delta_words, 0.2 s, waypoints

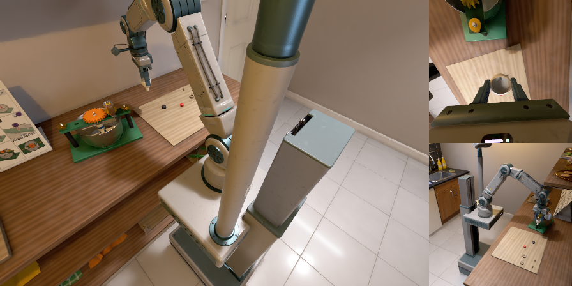R -289 472 805, 0 100 1, -56 -1 83, 44. Base. Camera 678, 4 74 68, 100 -6 0

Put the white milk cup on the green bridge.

R left 70 up 30 near 70 tipaway 0 close 10 B500500500
